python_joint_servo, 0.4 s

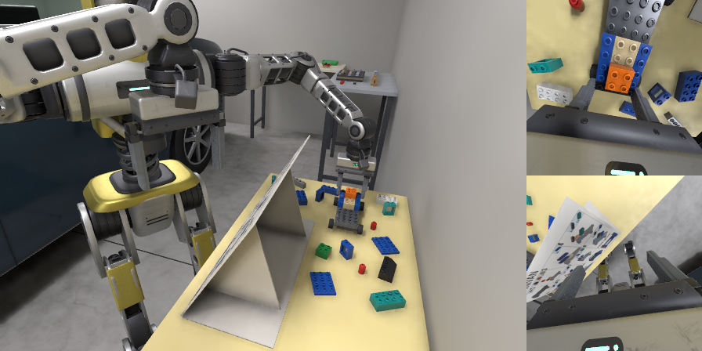R joints 100 22 -75 110 -75 103 -88, 339 -37 321, 0 0 -100, 0 -100 0, 110. L joints 90 104 -118 101 85 -62 -57, 251 540 51, 1 -1 -100, -82 -58 0, 62. Torso joints 410. Base. Camera 751 -199 532, -71 54 -45, 60 80 3
right.servo_j([1.742, 0.380, -1.318, 1.928, -1.305, 1.805, -1.540])
right.gripper.move(0.110)
left.servo_j([1.568, 1.808, -2.065, 1.755, 1.481, -1.077, -0.988])
left.gripper.move(0.062)
torso.move(0.410)
base.move(0.000, 0.000, 0.000)

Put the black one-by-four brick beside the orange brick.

right.servo_j([1.743, 0.379, -1.317, 1.926, -1.303, 1.807, -1.541])
left.servo_j([1.564, 1.813, -2.059, 1.760, 1.475, -1.084, -0.985])
left.gripper.move(0.050)
